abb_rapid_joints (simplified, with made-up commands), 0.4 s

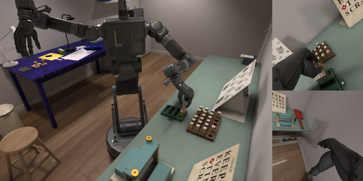R joints 10 107 15 101 102 -74 15, 395 -463 479, 0 0 -100, 100 0 0, 96, tips 15 -12 123, 21 106 124, 4 106 125, -13 107 122, -28 104 102. L joints 39 39 -45 101 16 -101 83, 496 293 125, -1 1 -100, -67 -74 0, 4, tips 15 -34 124, 16 -60 125, 7 -45 63, -10 -41 57, -22 -41 51. Torso joints 382. Base. Camera 1251 -73 722, -85 10 -52, 13 99 -3
T_ROB_R: MoveAbsJ [9.6,106.6,14.9,100.9,102.4,-74.2,15.2], v10, fine, tool0;
T_ROB_R: g_MoveTo 96.0;
T_ROB_R: Set_thumb [14.9,-12.0,123.1];
T_ROB_R: Set_index [21.1,105.6,124.2];
T_ROB_R: Set_middle [3.9,106.3,125.3];
T_ROB_R: Set_ring [-12.5,106.7,121.6];
T_ROB_R: Set_little [-28.2,104.4,102.2];
T_ROB_L: MoveAbsJ [38.7,38.5,-44.7,101.5,15.8,-101.0,82.6], v10, fine, tool0;
T_ROB_L: g_MoveTo 3.6;
T_ROB_L: Set_thumb [15.1,-33.5,123.8];
T_ROB_L: Set_index [15.9,-59.7,125.0];
T_ROB_L: Set_middle [6.9,-44.5,63.4];
T_ROB_L: Set_ring [-10.0,-41.3,56.6];
T_ROB_L: Set_little [-21.7,-41.3,51.4];
Set_torso [382.3];
Set_base [0.0,0.0,0.0];

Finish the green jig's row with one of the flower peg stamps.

T_ROB_R: MoveAbsJ [9.6,106.6,14.9,101.0,102.4,-74.1,15.3], v10, fine, tool0;
T_ROB_L: MoveAbsJ [35.4,36.5,-46.5,99.9,12.6,-98.8,85.0], v100, fine, tool0;
T_ROB_L: g_MoveTo 0.0;
T_ROB_L: Set_thumb [16.0,-43.6,121.0];
T_ROB_L: Set_index [17.4,-49.9,121.6];
T_ROB_L: Set_middle [6.9,-45.0,63.0];
T_ROB_L: Set_ring [-10.4,-42.6,55.9];
T_ROB_L: Set_little [-21.3,-41.0,51.3];
